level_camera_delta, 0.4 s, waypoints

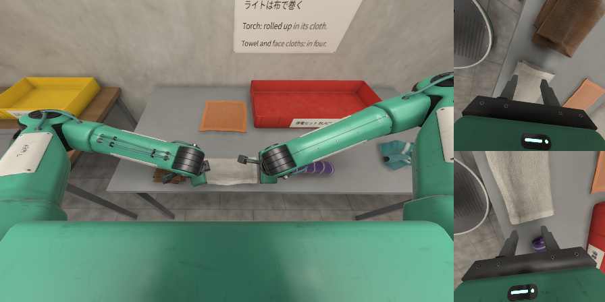R 137 542 281, 0 94 34, 0 -34 94, 50. L -106 549 275, -2 95 32, -26 -31 91, 50. Base. Head 0 55. Camera 625, 0 82 57, 100 0 0

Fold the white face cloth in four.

R553476547481500500500 L497492524481456486500 B500500500
